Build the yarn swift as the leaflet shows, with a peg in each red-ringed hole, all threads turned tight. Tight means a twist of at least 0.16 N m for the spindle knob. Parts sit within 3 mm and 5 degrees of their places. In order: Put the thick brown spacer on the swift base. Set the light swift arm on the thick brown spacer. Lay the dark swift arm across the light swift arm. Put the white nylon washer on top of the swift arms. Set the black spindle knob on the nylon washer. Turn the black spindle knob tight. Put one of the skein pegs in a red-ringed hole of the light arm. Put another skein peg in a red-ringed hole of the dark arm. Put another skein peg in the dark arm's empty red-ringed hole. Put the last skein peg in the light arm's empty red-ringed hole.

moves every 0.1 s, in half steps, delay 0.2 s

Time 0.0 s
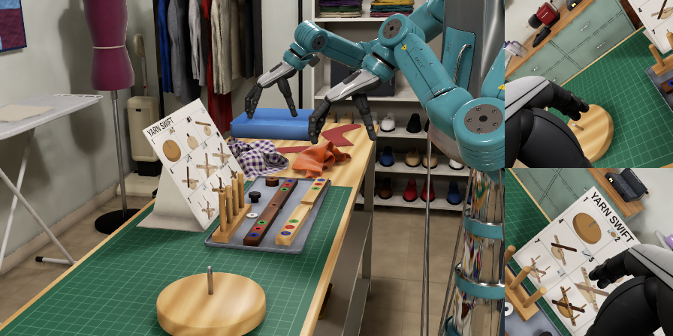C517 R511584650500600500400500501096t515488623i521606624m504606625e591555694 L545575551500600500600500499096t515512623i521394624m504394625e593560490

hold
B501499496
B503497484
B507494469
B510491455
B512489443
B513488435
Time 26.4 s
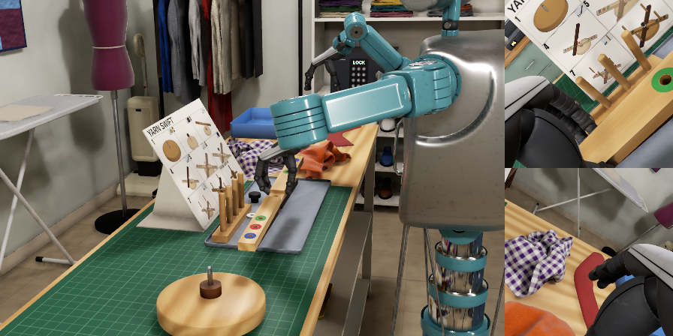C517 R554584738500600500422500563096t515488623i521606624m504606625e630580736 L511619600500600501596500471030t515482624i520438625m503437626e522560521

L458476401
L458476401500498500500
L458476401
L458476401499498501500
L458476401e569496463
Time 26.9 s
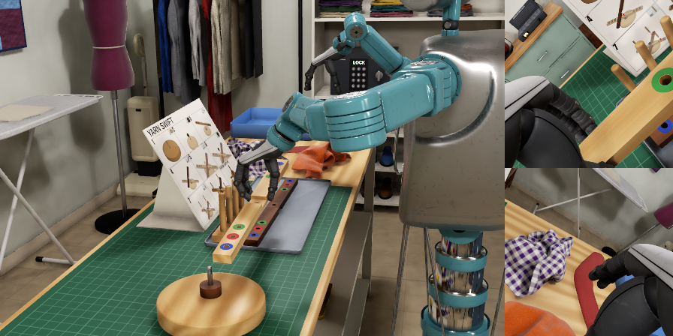C517 R554584738500600500422500563096t515488623i521606624m504606625e630580736 L498613571500600500596500472030t515482624i520438625m503437626e549554494

L459476403e561502472
L460478404
L462482406
L464486411497498500500t501467490i500519493m501511495
L468496422
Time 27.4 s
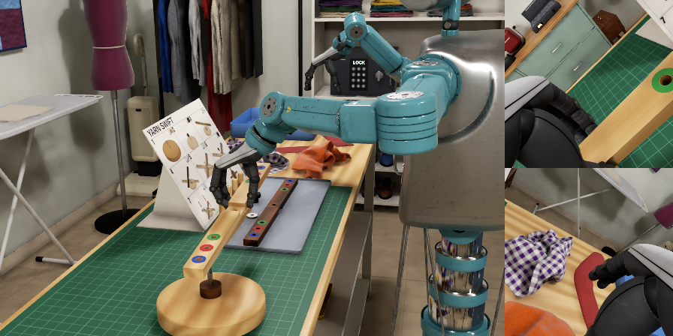C517 R554584738500600500422500563096t515488623i521606624m504606625e630580736 L487607545500600500596500473030t515482624i520438625m503437626e564553487

L470508433
L475524445
L481536455
L488546468e496506501
L491550481e491508502
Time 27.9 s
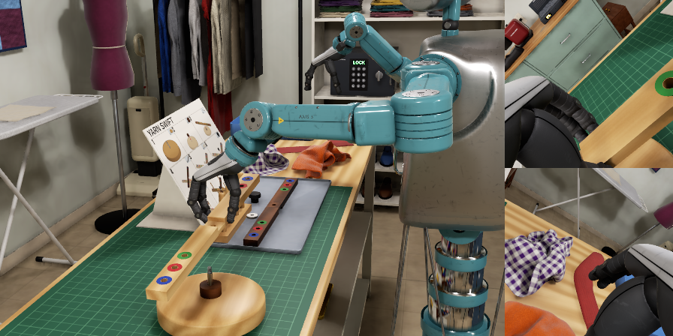C517 R554584738500600500422500563096t515488623i521606624m504606625e630580736 L480609527500600499596500474030t513482624i522438625m504436626e566552487

L496544493
L500530497
L501516499t504467491m501513494
hold
hold
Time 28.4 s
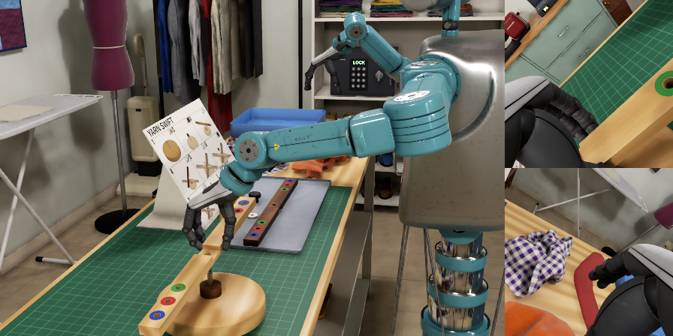C517 R554584738500600500422500563096t515488623i521606624m504606625e630580736 L478620523500600499596500474030t513482624i522438625m504436626e565553487

L500498500500500500500
L501502501
L503506500
L503512500
L501516499t505467490
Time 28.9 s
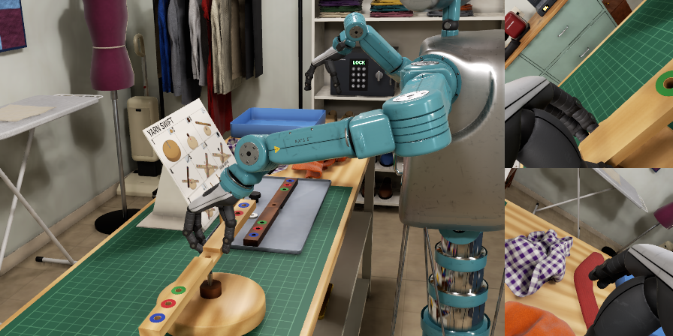C517 R554584738500600500422500563096t515488623i521606624m504606625e630580736 L478621523500600499596500474030t514482624i522438625m505436626e565553487

L500520500
L500524500
L500526500500500500500
L500528500
L501530501
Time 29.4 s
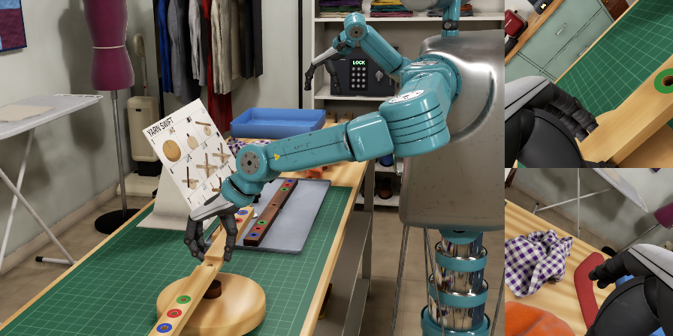C517 R554584738500600500422500563096t515488623i521606624m504606625e630580736 L478626523500600499596500474030t515482624i522437625m505437626e563553488

L500526500
L500520500
L500512500
hold
hold
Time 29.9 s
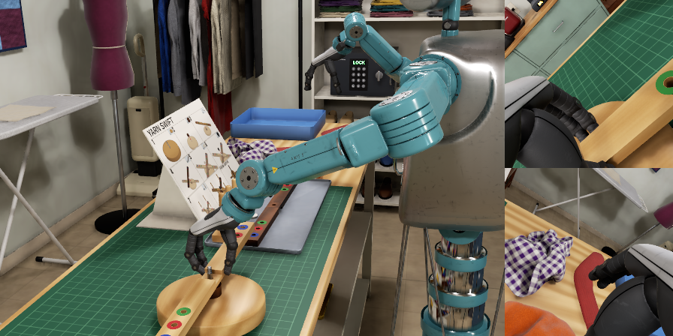C517 R554584738500600500422500563096t515488623i521606624m504606625e630580736 L478633523500600500596500473030t515482624i522437626m505437626e561554488

hold
Lt502483497i499510497m500506498
L500496500t501500500i500501500m500501500
L500482500t500501500i500499500m500499500
L500468503t500501500i500498500m500498500
L504458510t500501500i500498500
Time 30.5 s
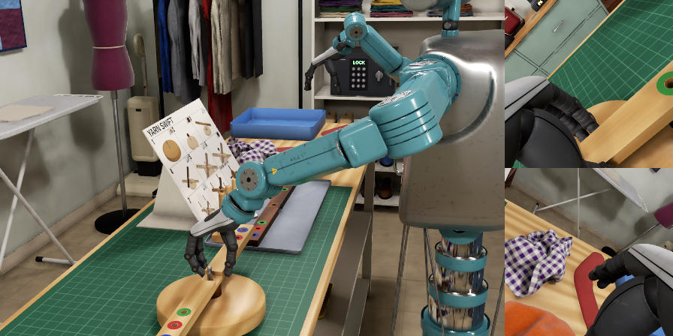C517 R554584738500600500422500563096t515488623i521606624m504606625e630580736 L478632523500600499596500474033t515484625i522436626m505436626e561554488

L506456522t500502500i500497500m500497500
L510464542t500505500i500489500m500489500
L516474563t500508499i500484499m499484499e493508501
L522486585i499485499m499486499
L525496598t500503500
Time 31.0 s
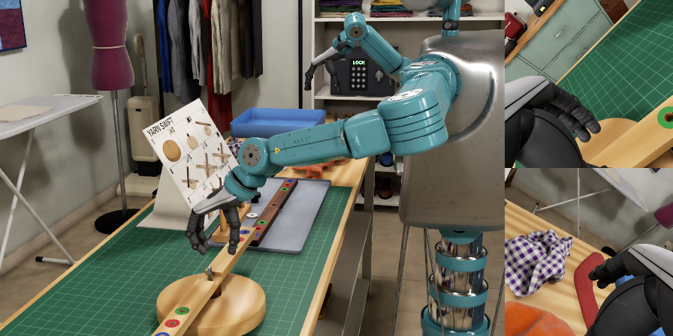C517 R554584738500600500422500563096t515488623i521606624m504606625e630580736 L480623530500600499596500474044t515487625i522428626m505428626e563553488

L529504605501500499500t500499500
L529506608
L529508608t500498500
L529508608
L529508608
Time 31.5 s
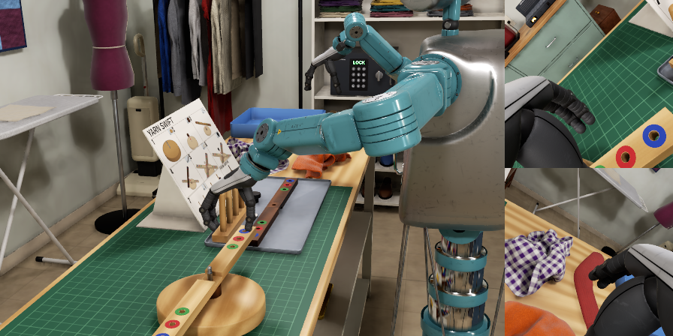C517 R554584738500600500422500563096t515488623i521606624m504606625e630580736 L488623559500600500596500474059t515491624i521416625m504417625e550555493

L529508608
L528506606
L529506608e420508582
L529508608e424508592
L528506606e432512601
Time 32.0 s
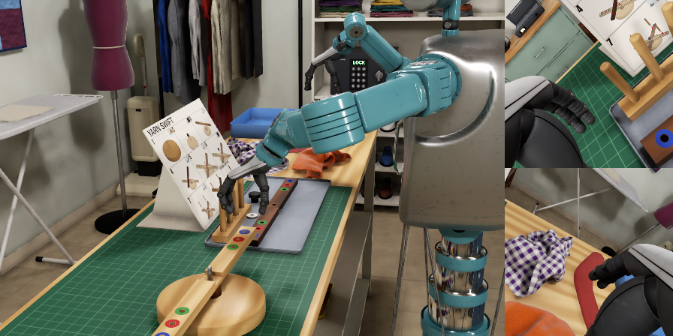C517 R554584738500600500422500563096t515488623i521606624m504606625e630580736 L496625588500600500596500474058t515490624i521416625m504417625e530557510

L528508606e440512607
L529508608
L529508608
L529506608
L529506608e480512616
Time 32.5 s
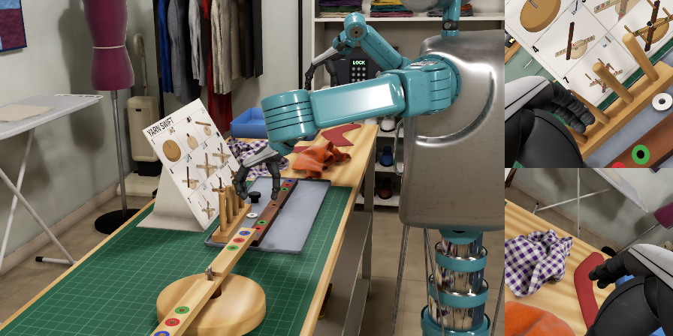C517 R554584738500600500422500563096t515488623i521606624m504606625e630580736 L502626613500600500597500474058t515490624i521416625m504417625e516560533

L529508605
L527512602
L527518596
L523524584e514520584
L519532566e516520569
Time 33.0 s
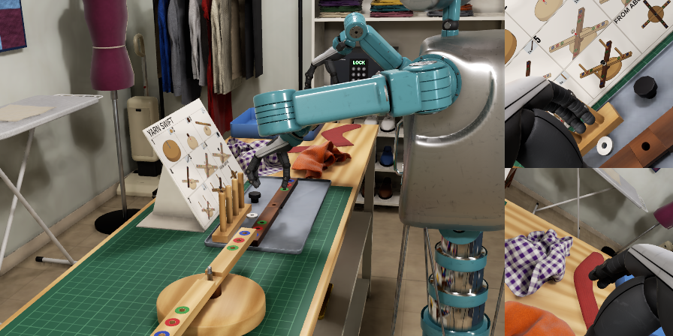C517 R554584738500600500422500563096t515488623i521606624m504606625e630580736 L510629641500600500597500474058t515490624i521416625m504417625e512565563

L513540547e517524549
L509546535e515528535
L506542519e512524519
L501534507e507518507
L499518501
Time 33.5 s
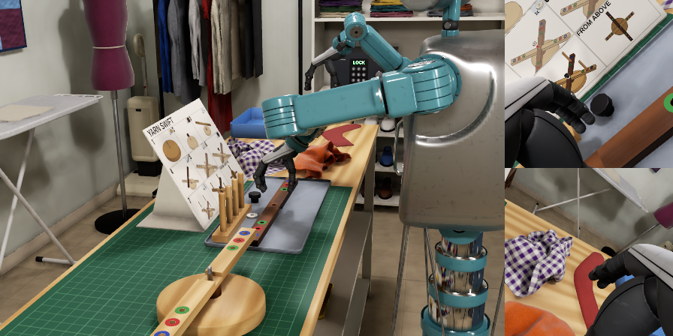C517 R554584738500600500422500563096t515488623i521606624m504606625e630580736 L514640656500600500596500474058t515490624i521416625m504417625e517572581

L500506500
hold
hold
L500508500t500494500i500506500m500505500
L500516500501500501500
L501524501m500505500
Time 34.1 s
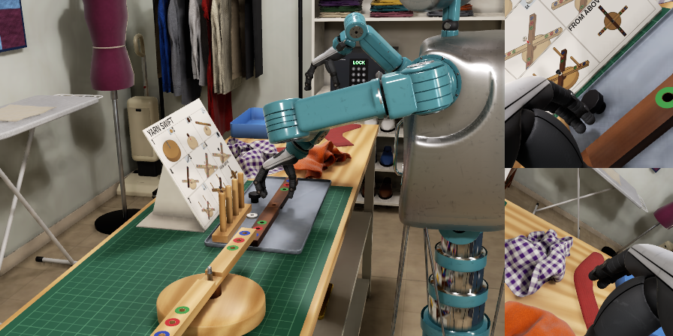C517 R554584738500600500422500563096t515488623i521606624m504606625e630580736 L514643656500600500596500474056t515489624i521418625m504418625e518574582

L500526500t500496500i500505500m500505500
L500522500t500496500i500505500m500505500
L500518500m500505500
Lt500497500i500504500m500505500
Lt500496500i500504500m500505500
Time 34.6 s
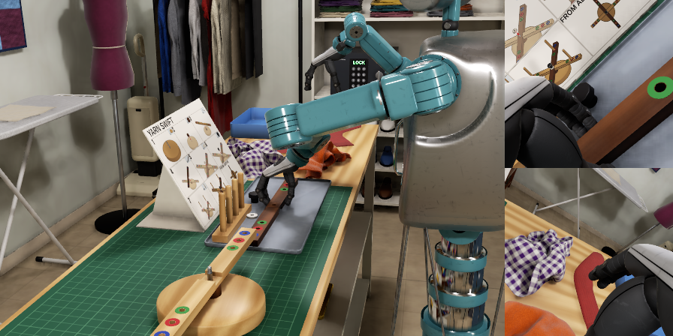C517 R554584738500600500422500563096t515488623i521606624m504606625e630580736 L514648656499600501596501474041t515482624i521426625m504426625e519577582

Lm500505500
Lt500496500i500504500m500499500
Lt501495500m500498500
Li500504500
Lt501494500i500499500
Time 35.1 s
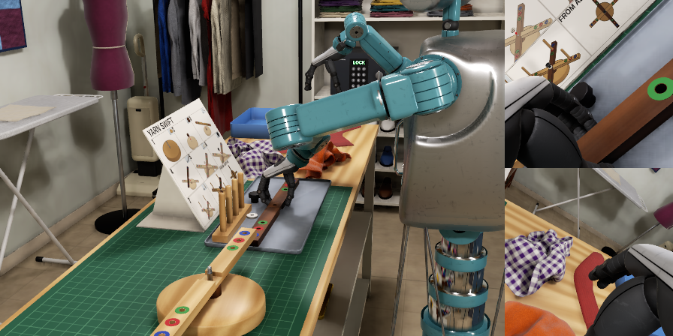C517 R554584738500600500422500563096t515488623i521606624m504606625e630580736 L514648656500600501596500474036t514481624i521431625m504429625e519577582

Lt501493499i500503499m500502499
Lt502481496i500510497m500506498
Lt503471491i499518494m500510497
Lt503469490i499519494m500509497
Li499520494m500509498
hold
L497502497
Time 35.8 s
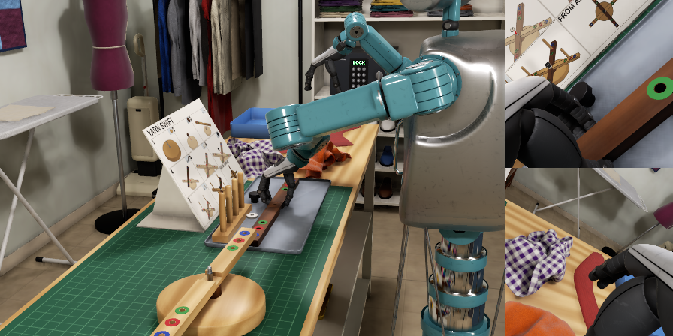C517 R554584738500600500422500563096t515488623i521606624m504606625e630580736 L514648656500600501596500474030t515477624i520433625m504432624e519577582

L499488499t503470490
L500468500
L501442501500498500500e489466499
L501424499500496500500e489456499
L497410497500488500500e489452499
L495406491500482500500e490454501
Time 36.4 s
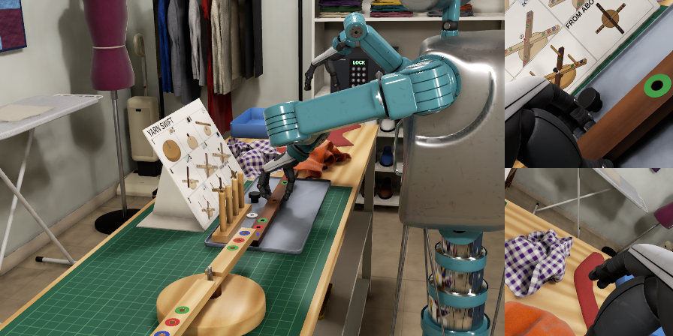C517 R554584738500600500422500563096t515488623i521606624m504606625e629580736 L514642656500600501597500474030t515477624i520432625m504431625e518574582

L494416481497478500500e490462495
L490428471497478500500e491466490
L487442458500478500500e490472477
L482454447500478500500e489478467
L476468433497476500500m501510496e487484453
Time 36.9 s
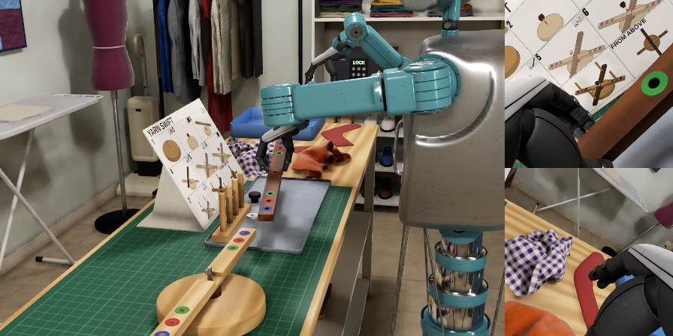C517 R554584738500600500422500563096t515488623i521606624m504606625e630580736 L513619651500600501600500491030t514477624i520432625m504431625e514562579

L472480420497474500500e488476444
L467488409500472500500e490472431
L466496399500468500500e493466426
L465500395497466500500e496468420
L464500393497466500500e502482418
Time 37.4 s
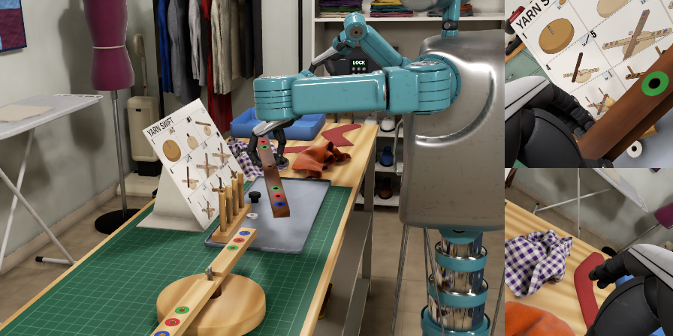C517 R554584738500600500422500563096t515488623i521606624m504606625e630580736 L506612631499600501599500515030t514477624i520432625m505432625e511555562

L464500393499466499500e508494415
L464502393499466499500e513498419
L464502393497468500500e518500417
L464500393499468501500e523500418
L464500393499466501500e527500422
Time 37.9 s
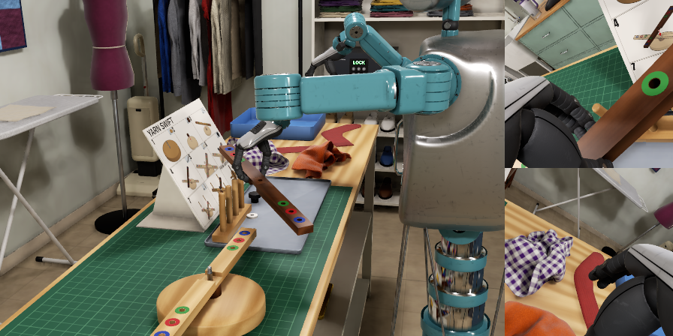C517 R554584738500600500422500563096t515488623i521606624m504606625e630580736 L496613602500600500589500545030t515477624i520432625m505432625e514553540

L462500392499466499500e531498427
L462502392499466499500e534500430
L464500393499466499500e535500437
L464500393499466501500e534498445
L464500393499468501500
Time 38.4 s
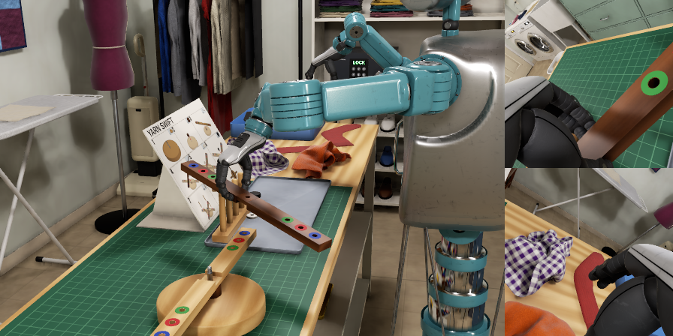C517 R554584738500600500422500563096t515488623i521606624m504606625e630580736 L486613574500600500572500570030t515477624i520432625m505432625e522553520

L464500393497468500500
L464500393499466499500
L464500393500466500500
L464500393499468501500
L466504399499474501500
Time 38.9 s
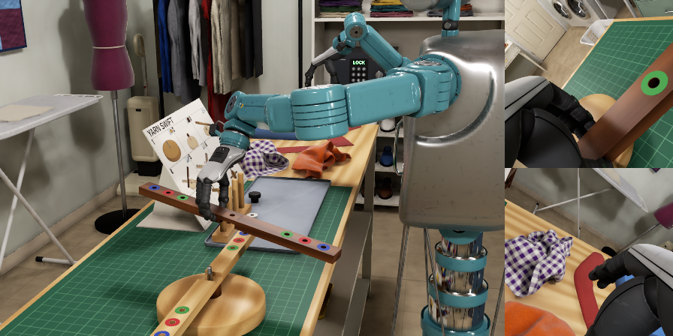C517 R554584738500600500422500563096t515488623i521606624m504606625e630580736 L476614545501600500547500588030t515477624i520432625m505432625e531554508

L469508408500480500500
L473514422500488500500
L478520439
L488524462497498500500
L494524481
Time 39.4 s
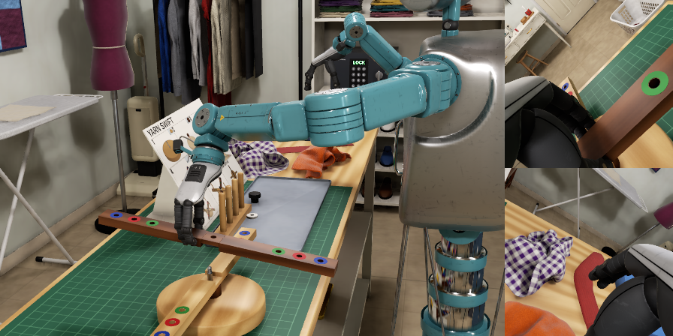C517 R554584738500600500422500563096t515488623i521606624m504606625e630580736 L468616521500600500530499595030t515477624i520432625m505432625e535555504

L498516494
hold
hold
Lt502471491i500520493m500511495
hold
